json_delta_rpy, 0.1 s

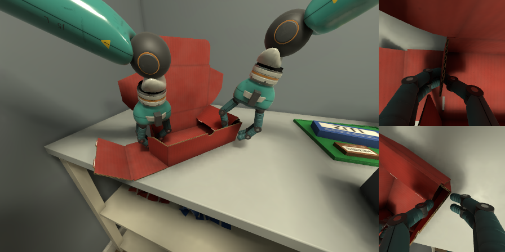R 524 -131 882, 16 22 -96, -38 -89 -26, 31, tips 0 -24 145, 12 24 147, -12 24 147. L 517 106 848, 28 16 -95, 50 -87 0, 0, tips 0 6 144, 12 -6 145, -12 -8 146. Base. Head 0 28. Camera 198 0 1067, 88 0 -47, 0 -100 0

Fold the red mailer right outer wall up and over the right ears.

{"right": {"grip": 0.27, "thumb": {"thumb_x": 0.0, "thumb_y": -5.0, "thumb_z": 0.5}, "index": {"index_x": 0.0, "index_y": 3.9, "index_z": -0.3}, "middle": {"middle_x": 0.0, "middle_y": 4.0, "middle_z": -0.3}}}
